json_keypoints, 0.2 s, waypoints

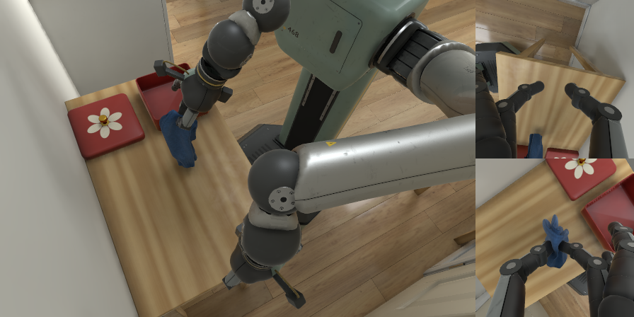R 492 -55 200, 29 -30 -91, -71 -71 0, 2, tips 0 -9 145, 23 78 145, 0 10 146, -23 77 145. L 592 272 151, 0 0 -100, 99 -13 0, 28, tips 0 23 145, 23 -99 133, 0 -23 147, -23 -99 133. Base. Camera 721 307 784, -38 -31 -87, -73 68 7
{"right": {"points": [456.4, -19.2, 308.8, 499.5, -47.4, 199.9, 484.1, -62.8, 200.0], "thumb": [0.0, -9.2, 144.7], "index": [23.0, 78.0, 144.8], "middle": [0.0, 10.3, 145.8], "ring": [-23.0, 77.5, 144.8]}, "left": {"points": [592.1, 272.6, 271.2, 615.9, 269.4, 151.1, 568.0, 275.5, 151.2], "thumb": [0.0, 23.4, 144.8], "index": [23.0, -98.7, 132.6], "middle": [0.0, -22.5, 146.8], "ring": [-23.0, -98.8, 132.6]}, "base": [0.0, 0.0, 0.000]}

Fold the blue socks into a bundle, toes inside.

{"right": {"points": [456.6, -19.2, 308.8, 499.0, -48.0, 199.8, 484.8, -62.2, 199.9], "thumb": [0.0, 15.8, 130.1], "index": [23.0, 78.8, 144.1], "middle": [0.0, -24.6, 124.0], "ring": [-23.0, 78.1, 144.6]}, "left": {"points": [592.0, 272.5, 271.3, 615.8, 269.3, 151.3, 568.0, 275.4, 151.3], "thumb": [0.0, 23.3, 144.8], "index": [23.0, -102.4, 129.0], "middle": [0.0, -22.5, 146.9], "ring": [-23.0, -102.4, 129.0]}}
